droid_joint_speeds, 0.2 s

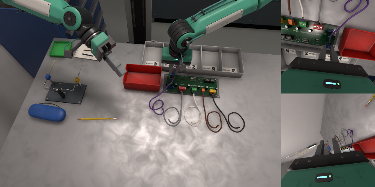R joints 105 39 -104 108 -121 30 -38, 675 -26 243, 61 62 -49, -39 -30 -87, 28. L joints 98 41 -106 109 92 -78 60, 549 169 68, 1 0 -100, -12 -99 0, 14. Torso joints 606. Camera 1028 59 744, -48 -4 -88, -1 100 -4

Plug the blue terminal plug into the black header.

[0.01, 0.00, 0.00, 0.00, 0.02, 0.00, -0.01, 0.75, 0.07, 0.01, -0.12, 0.06, 0.01, 0.09, 0.04, 1.00, -0.007]
